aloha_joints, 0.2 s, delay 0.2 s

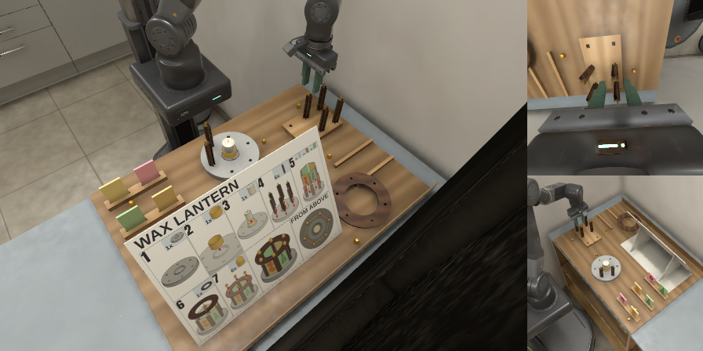R joints -36 29 92 0 59 125, 461 210 161, 0 1 -100, -100 0 0, 33. Torso joints 462. Base. Camera 944 -339 760, -44 35 -83, 61 79 1
[-0.624, 0.503, 1.608, 0.005, 1.026, 2.189, 0.30, 0.462, 0.000, 0.000, 0.000]

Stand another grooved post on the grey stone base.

[-0.627, 0.581, 1.649, -0.009, 0.915, 2.200, 0.30, 0.462, 0.000, 0.000, 0.000]
